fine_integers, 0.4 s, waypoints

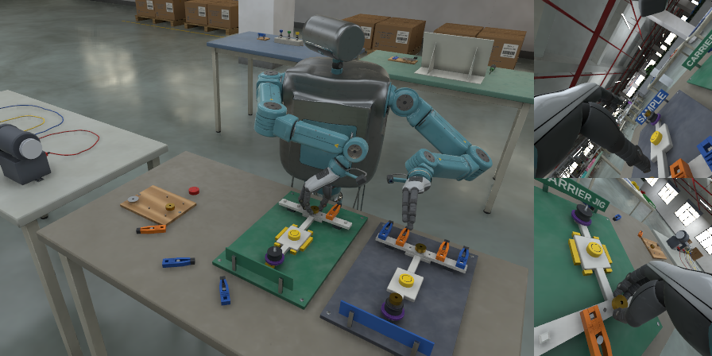R 475 29 48, 0 0 -100, 36 -93 0, 17, tips 9 31 124, 25 60 125, 6 65 125. L 571 291 130, 70 8 -71, -71 19 -68, 96, tips 15 12 123, 21 -106 124, 4 -106 125. Base. Camera 1479 175 748, -82 -25 -51, -30 95 2
47539,2885,4803,30876,5700,-18,1665,892,3090,12366,2515,6036,12496,606,6476,12537,57145,29091,13012,-15834,18479,-5630,9600,1517,1196,12310,2120,-10567,12424,406,-10621,12529,0,0,0

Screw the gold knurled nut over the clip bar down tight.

47330,2775,4938,31052,4647,21,306,2389,4762,11882,2165,5184,12196,640,5521,12138,57062,29028,13132,-15820,18472,-5636,9600,1513,1192,12312,2123,-10561,12426,406,-10614,12531,-4,-3,0
